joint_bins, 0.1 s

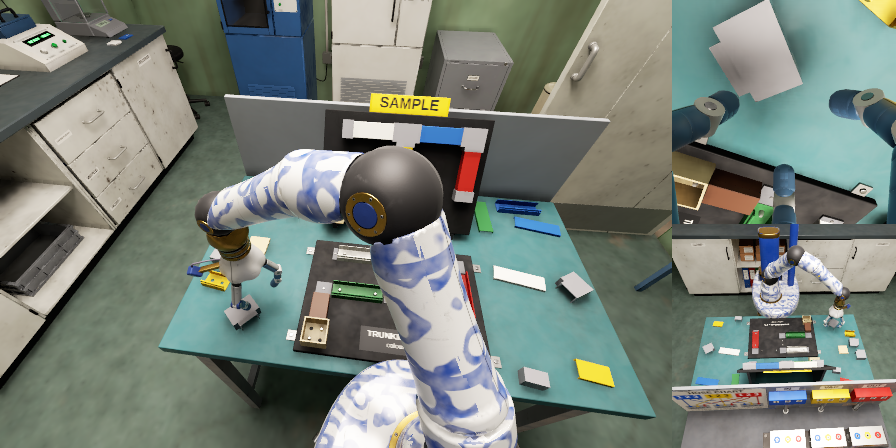R joints -34 34 29 98 -21 55 77, 333 389 935, 0 -3 -100, 100 -9 1, 71, tips 0 -43 146, 38 22 146, -38 22 147. Torso joints 532. Base. Camera 17 161 1553, 65 8 -76, 12 -99 0

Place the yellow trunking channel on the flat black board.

121 140 126 105 126 138 128 128 128 128 128 128 128 128 128 128 128 128 128 128 128
